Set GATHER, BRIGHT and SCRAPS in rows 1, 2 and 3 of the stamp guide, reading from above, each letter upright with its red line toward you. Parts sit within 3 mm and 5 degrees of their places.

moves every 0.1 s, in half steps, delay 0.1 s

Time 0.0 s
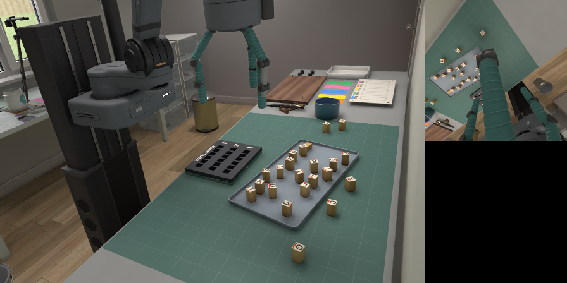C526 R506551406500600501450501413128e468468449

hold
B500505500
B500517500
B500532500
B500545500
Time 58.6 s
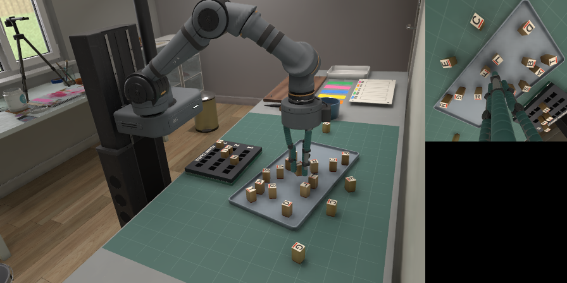C526 R546616445501600500432500426024e495513463

R451478546501422502500
R444494554501410502500
R442498557501404502500
R442500557501402502500e457480526
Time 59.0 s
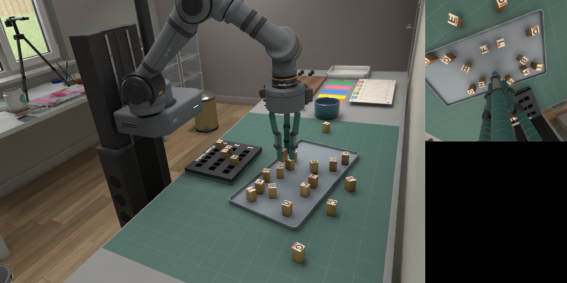C526 R535611455501600500486500401024e485506469

R444500556501402502500e457480526
R442500557501402502500e455476527
R442500557501402502500e457478526
R441500556501402502500
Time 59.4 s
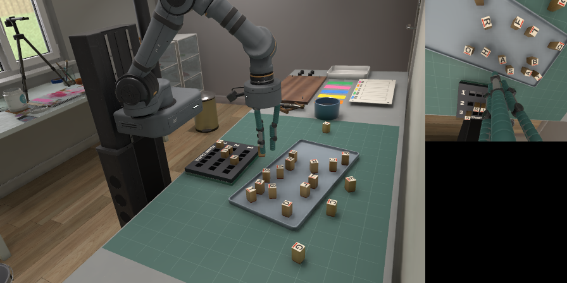C526 R522611468501600500556499417024e475501475

R443500555501404502500
R448500551501414502500
R455500544501426502500
R468502531501444502500
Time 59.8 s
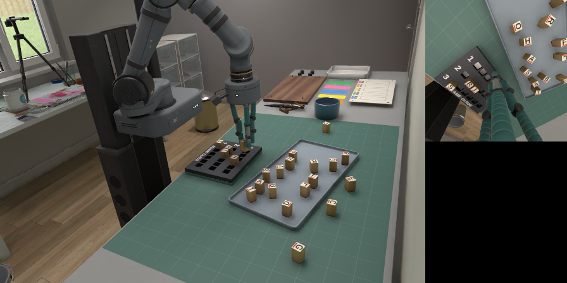C526 R511611479501600500596499471024e467496480

R480506520501464502500
R491522511501482502500
R498538504
R500536500
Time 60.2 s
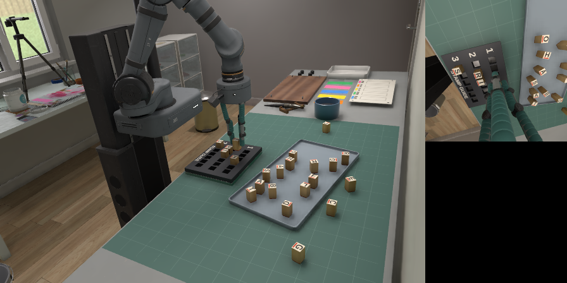C526 R507615483500600501600500495024e469497482

R500522500
R500510500
hold
hold
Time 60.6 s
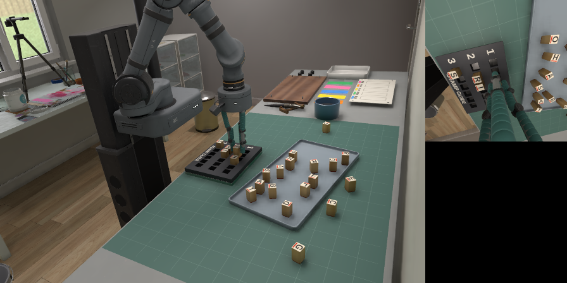C526 R507619483500600501600500495024e471499482

hold
R500506500500498500500
R502514499500496500500
R502518499500496500500
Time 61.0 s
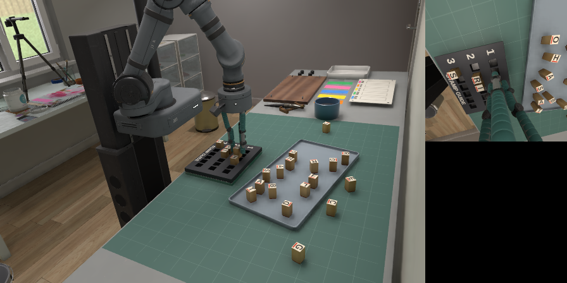C526 R507621483500600501600500496024e472499482

R502516499
R500518500
R500520500
R500514500
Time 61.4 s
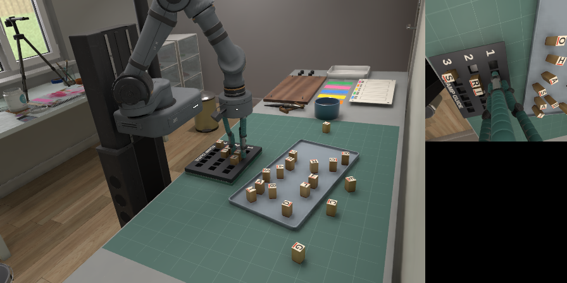C526 R507625483500600501600500497024e475502482

hold
hold
R500502500500500500513
hold
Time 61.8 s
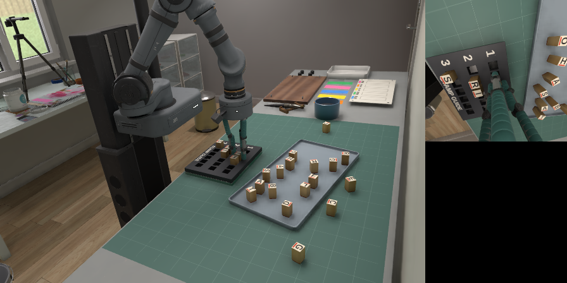C526 R507625483500600501600500497026e475502482

hold
hold
hold
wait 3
R500476500
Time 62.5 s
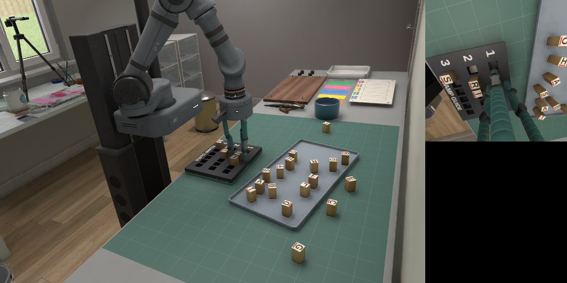C526 R507625483500600501600500497037e476502482

R502456496
R516458485500494500500
R538474467498484501500
R568488443498474501500
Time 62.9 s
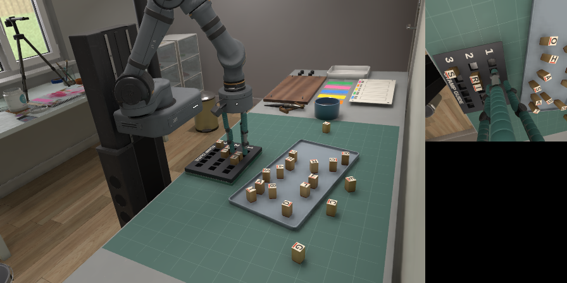C526 R509618481501600501600499500037e473499480

R589498427500468500500e555530464
R591500423500466500500e558536461
R581500430497468499500
R561500448496476498500
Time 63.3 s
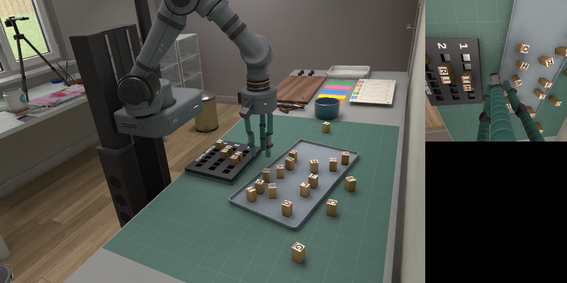C526 R527617466499600501597500524037e485505472

R541502468497484499500
R521504484499492498500
R506508494
R501506497
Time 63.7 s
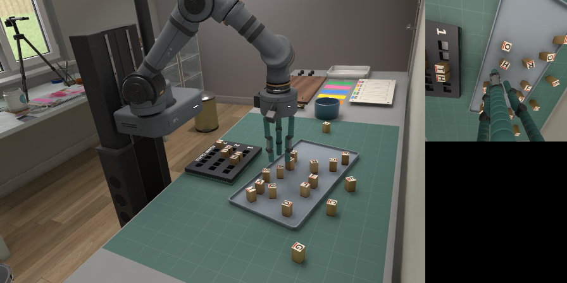C526 R535618459500600501594500534037e490508470

hold
hold
R499512503
R498526501
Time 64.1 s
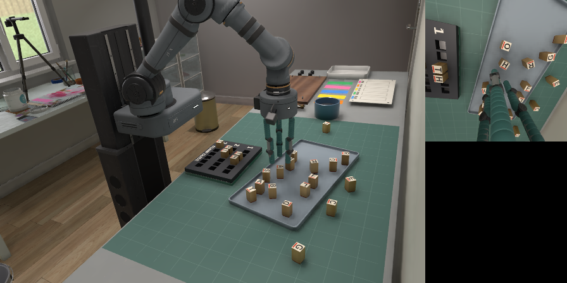C526 R535618459500600500594500534037e490509470

R498532501
R500530500
R501522502
R498516501500500500477
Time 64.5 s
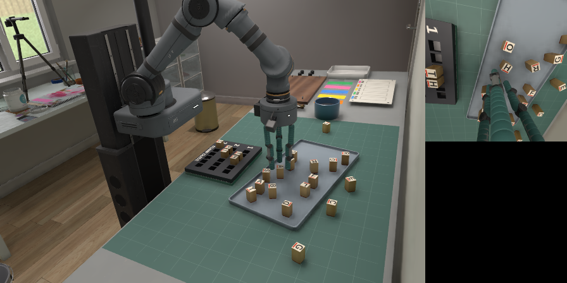C526 R535625459500600500594500534037e493512469

R500508500
hold
R500500500
hold
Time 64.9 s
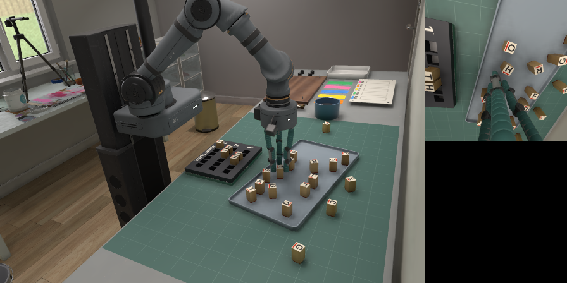C526 R535626459500600500594500534025e493512469

hold
hold
hold
R499496503500502500500
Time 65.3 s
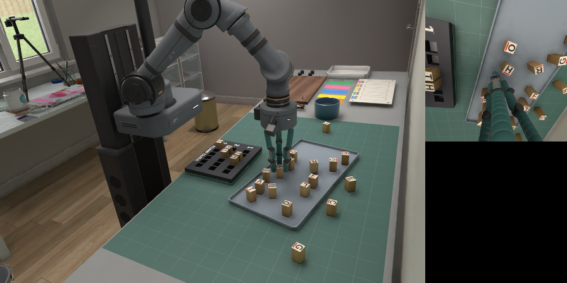C526 R535626460500600500594500534024e493512469

R490476514500506500500
R475454528500510500500
R458438549500518500500
R445436565500526500500
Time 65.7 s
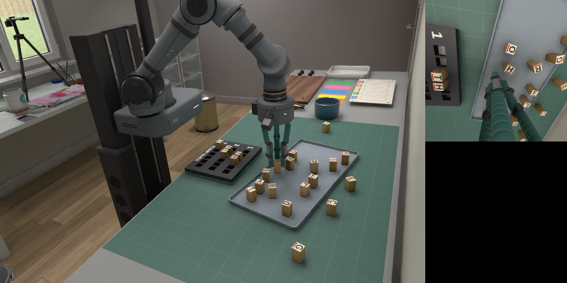C526 R531620464501600500596499528024e486505473

R437456575499530503500
R436478578501530502500
R442494572501528502500
R447500561501524502500
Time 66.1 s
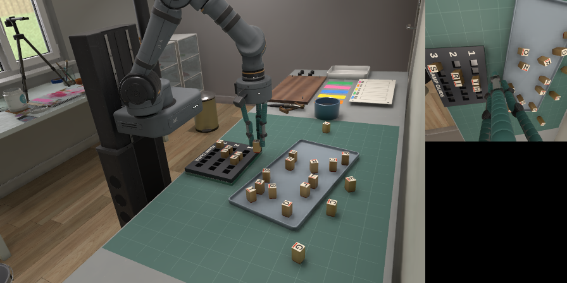C526 R518611480501600499600499507024e473497481

R460502545501518502500
R475506531503512501500e483502511
R489524517
R496538505
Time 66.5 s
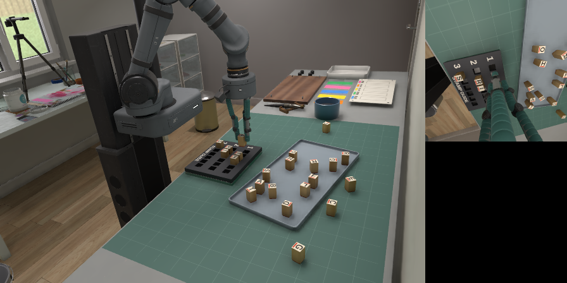C526 R511612489501600499600499495024e470497485

R502536499501500502500
R502524499
R500510500
hold
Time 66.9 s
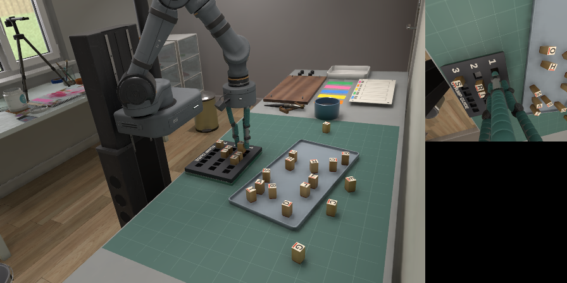C526 R511619489500600500600500495024e474500485

hold
hold
R502508499500502500500
R502514499
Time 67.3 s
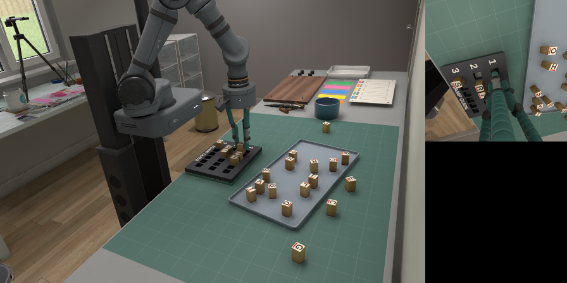C526 R511619489500600500600500495024e475500485

R502516499500502500500
R500516500
R500520500
R500520500
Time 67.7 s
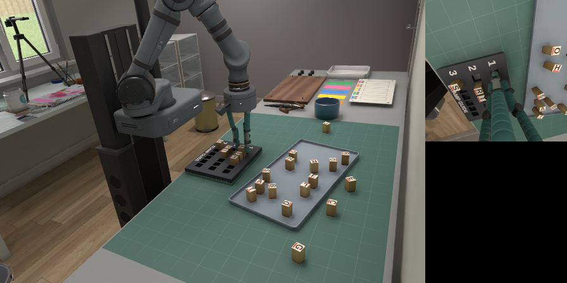C526 R511623489500600499600500493024e477502485

R500512500
R500504500
hold
hold
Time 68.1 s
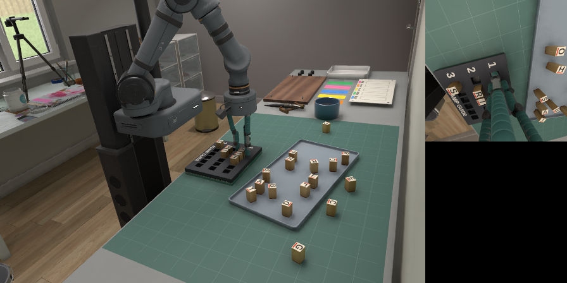C526 R511625489500600499600500493024e478503485

R500504500500500500513
hold
R500502500
hold
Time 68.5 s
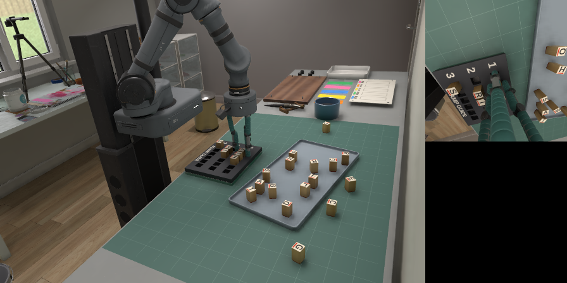C526 R511625489500600500600500493037e478503485

hold
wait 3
R500476500
R501456497
R505458482500496500500
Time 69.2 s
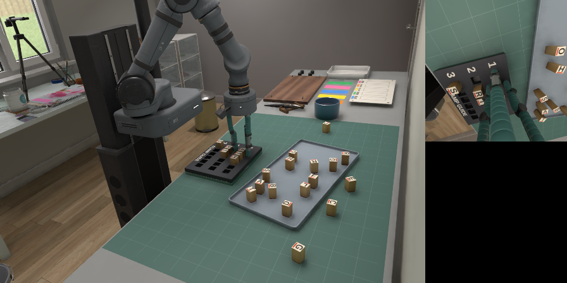C526 R511622489500600499600500493037e475500485

R511474459500490500500
R519488430501482502500
R525498407501476502500
R528502393498474501500
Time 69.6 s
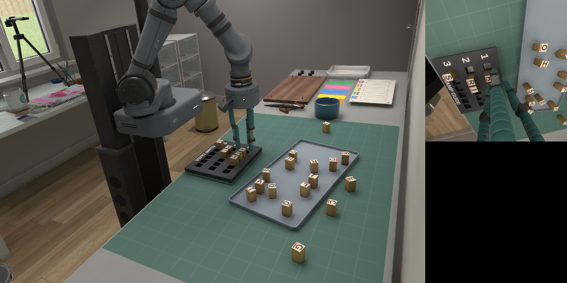C526 R514617478500600500600500503037e475500477

R529500388497472499500
R531500386497470499500
R529500388499470498500
R526500397499474498500
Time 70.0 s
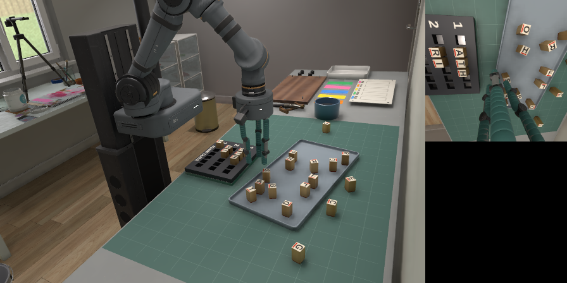C526 R520617454500600501597500524037e480504465

R523500411497478499500
R518500436497484499500
R513502458497488499500
R507504481
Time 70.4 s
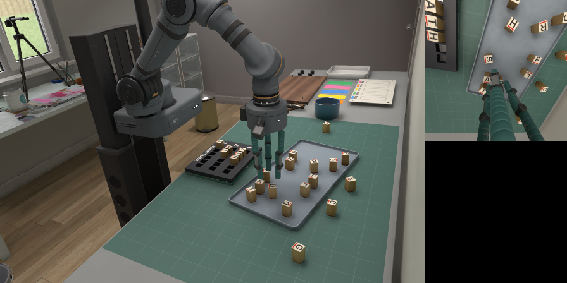C526 R524617436500600501592500538037e483508457

R501508494
hold
hold
R501500502
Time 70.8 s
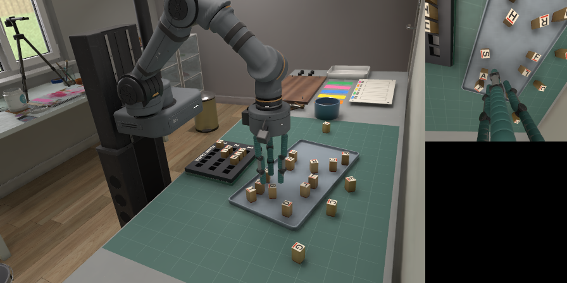C526 R525618435500600500592500540037e483509457

hold
R500502500
R500512500e496512498
R498524501e504516495
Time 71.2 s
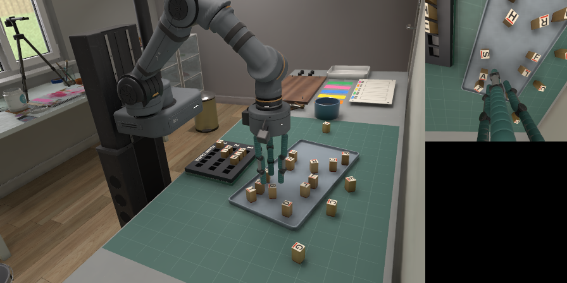C526 R525619435500600500592500540037e483510457

R498530501e508516494
R501530502
R502524499
R499516498500500500477
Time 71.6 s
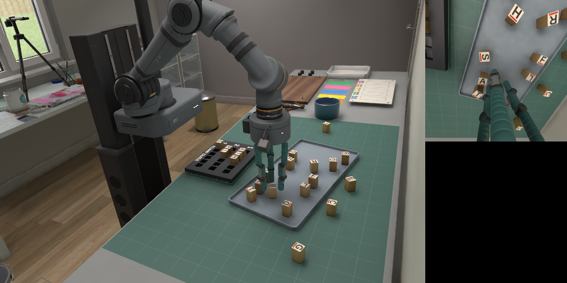C526 R525625435500600500592500540037e485513456

R500508500
hold
hold
hold
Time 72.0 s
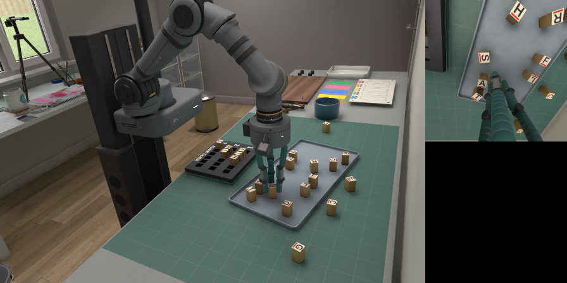C526 R525626435500600500592500540025e486514456

hold
hold
hold
R499496498
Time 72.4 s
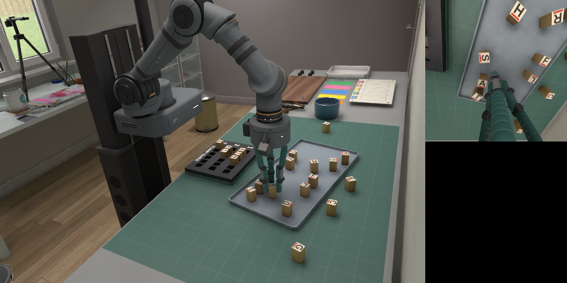C526 R525626435500600500592500540024e486514456

R499476498
R499454503
R494438520500504500500
R486436540500508500500
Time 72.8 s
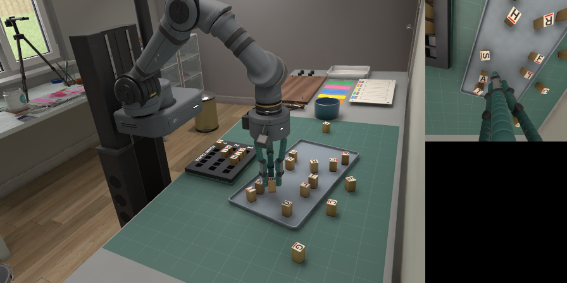C526 R524618437500600500592500539024e482509458

R477456568500514500500
R470480592501518502500
R466494604501522502500
R464498610501522502500
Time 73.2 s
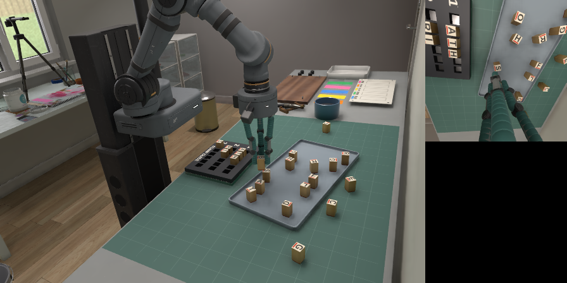C526 R518611455500600499596500526024e474500469

R462500614503522501500
R462500614503522501500
R461500612503522501500
R463502611503522501500
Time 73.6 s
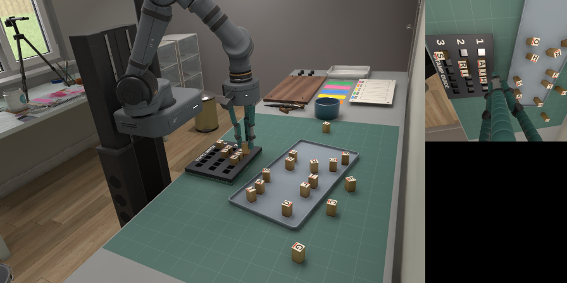C526 R510611479501600499600500510024e468496480

R466502601503520501500
R472500588501518502500
R480500564503514501500e492502524
R487506542504508502500e498506516
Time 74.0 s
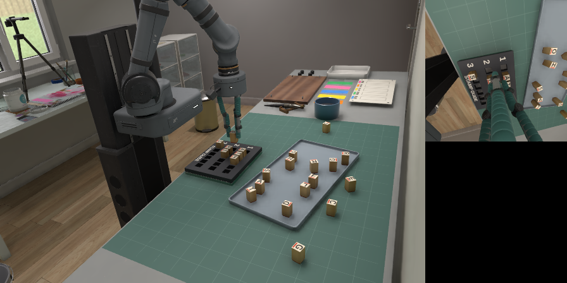C526 R504611497500600498600499496024e465494488

R493524522503504501500
R500540507
R501536502
R500522500
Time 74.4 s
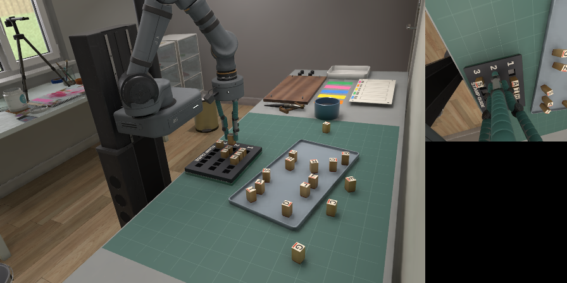C526 R503618500500600499600500494024e469497490

R499510498
hold
hold
hold
R501506502501500502500
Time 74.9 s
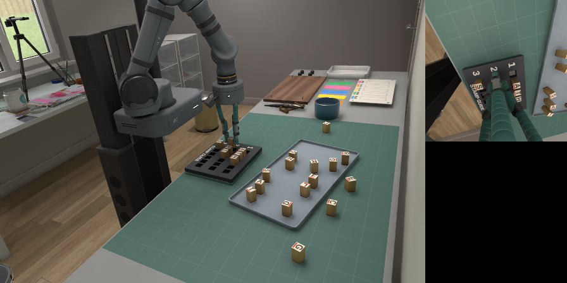C526 R503619500500600499600500495024e470498491

R503514501
R503516501
R500516500
R498520501
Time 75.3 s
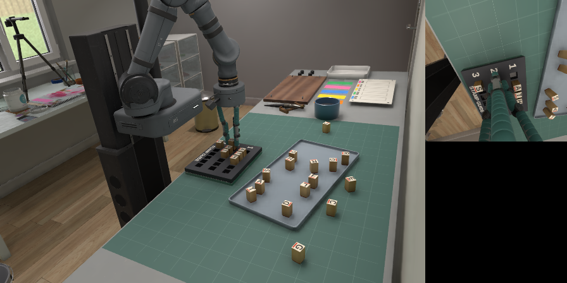C526 R503622500499600500600501495024e473499491

R500520500
R500512500
hold
hold
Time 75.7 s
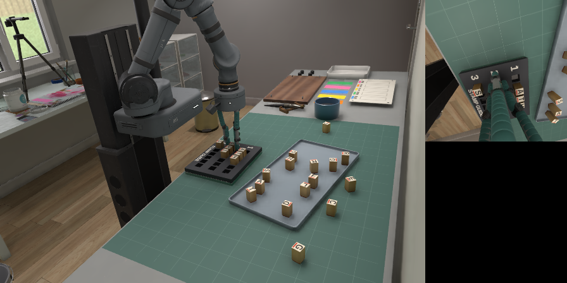C526 R503625500499600499600501495024e475501492

R500504500500500500513
hold
hold
hold
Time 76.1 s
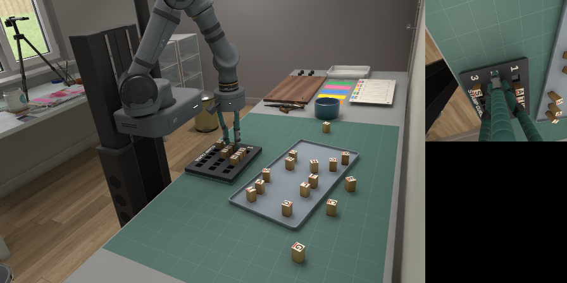C526 R503625500499600499600501495033e475501492

hold
hold
hold
hold
R500476500
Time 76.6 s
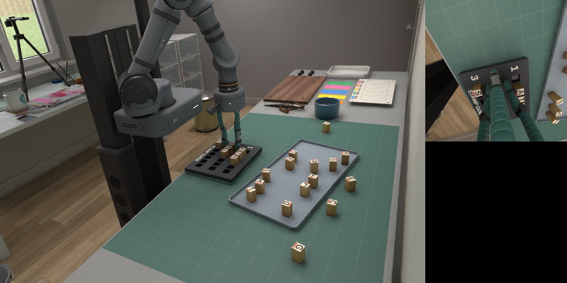C526 R503625500500600500600500495037e475501492

R503454498500502500500
R514458486500514500500
R532474469500532500500
R559488447500554500500
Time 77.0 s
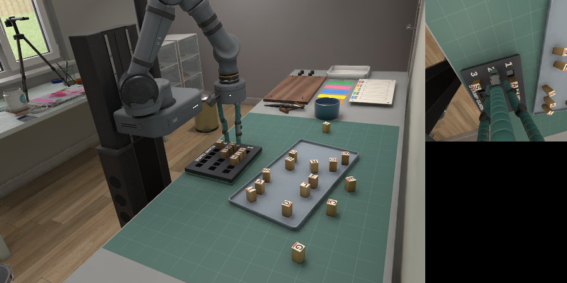C526 R506617497500600500599500483037e471497489

R577498428500570500500
R586502417500580500500
R591500413497586499500e555536459
R593500412497588499500
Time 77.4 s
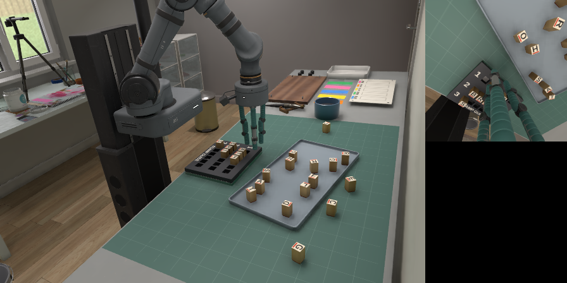C526 R524617480499600501573501432037e482503480

R592502411498588497500
R595502411498588497500
R595500411499588498500
R596500413498588497500
